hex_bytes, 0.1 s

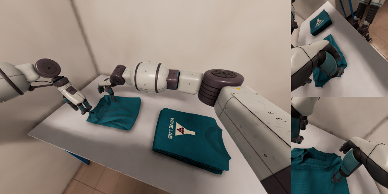R -275 469 524, -14 99 8, -82 -16 54, 112, tips 21 -8 153, 30 124 155, 6 124 155. L -391 451 372, -22 97 6, -94 -22 27, 30, tips 21 -33 153, 29 -83 154, 6 -83 154. Base. Head 9 43. Camera 561, 0 68 73, 100 0 0

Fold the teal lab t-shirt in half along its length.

7EC7677D48267E489500A8008008008008008008008008007FC7C97F47F17F77F4BF9800800800800800800800800800800800800800800
